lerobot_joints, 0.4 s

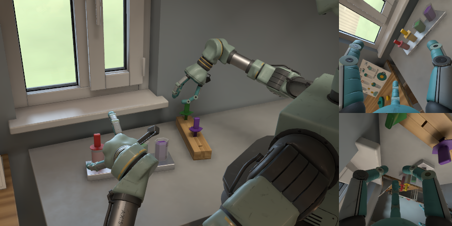R joints 64 46 -43 67 -123 95 20, 650 -343 182, 36 46 -81, -78 62 1, 37, tips 0 -27 147, 23 13 146, -23 13 147. L joints 27 47 -23 141 62 -75 110, 495 158 257, 77 -52 -37, -64 -64 -43, 142, tips 0 82 147, 71 -41 147, -71 -41 147. Torso joints 388. Base. Camera -60 692 759, 52 -72 -46, -79 -61 6
{"right_j1.pos": 63.6, "right_j2.pos": 46.2, "right_j3.pos": -42.8, "right_j4.pos": 66.5, "right_j5.pos": -123.1, "right_j6.pos": 95.3, "right_j7.pos": 19.9, "right_grip.pos": 26, "right_thumb_x.pos": 0.0, "right_thumb_y.pos": -27.2, "right_thumb_z.pos": 146.6, "right_index_x.pos": 22.9, "right_index_y.pos": 13.3, "right_index_z.pos": 146.1, "right_middle_x.pos": -22.9, "right_middle_y.pos": 13.1, "right_middle_z.pos": 146.6, "left_j1.pos": 26.7, "left_j2.pos": 47.2, "left_j3.pos": -22.6, "left_j4.pos": 140.8, "left_j5.pos": 61.8, "left_j6.pos": -74.6, "left_j7.pos": 109.9, "left_grip.pos": 100, "left_thumb_x.pos": 0.0, "left_thumb_y.pos": 82.0, "left_thumb_z.pos": 146.6, "left_index_x.pos": 71.1, "left_index_y.pos": -41.1, "left_index_z.pos": 146.5, "left_middle_x.pos": -71.1, "left_middle_y.pos": -41.0, "left_middle_z.pos": 146.5, "t1.pos": 387.7, "forward.pos": 0.0, "left.pos": 0.0, "turn_left.pos": 0.0}

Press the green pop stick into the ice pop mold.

{"right_j1.pos": 65.7, "right_j2.pos": 48.2, "right_j3.pos": -43.5, "right_j4.pos": 51.5, "right_j5.pos": -118.6, "right_j6.pos": 95.6, "right_j7.pos": 4.5, "right_grip.pos": 26, "right_thumb_x.pos": 0.0, "right_thumb_y.pos": -27.3, "right_thumb_z.pos": 146.6, "right_index_x.pos": 22.2, "right_index_y.pos": 13.2, "right_index_z.pos": 146.4, "right_middle_x.pos": -22.6, "right_middle_y.pos": 13.2, "right_middle_z.pos": 146.7, "left_j1.pos": 26.7, "left_j2.pos": 47.2, "left_j3.pos": -22.6, "left_j4.pos": 140.8, "left_j5.pos": 61.7, "left_j6.pos": -74.6, "left_j7.pos": 109.9, "left_grip.pos": 100, "left_thumb_x.pos": 0.0, "left_thumb_y.pos": 82.0, "left_thumb_z.pos": 146.6, "left_index_x.pos": 71.1, "left_index_y.pos": -41.1, "left_index_z.pos": 146.5, "left_middle_x.pos": -71.1, "left_middle_y.pos": -41.0, "left_middle_z.pos": 146.5, "t1.pos": 387.7, "forward.pos": 0.1, "left.pos": -0.1, "turn_left.pos": 0.0}
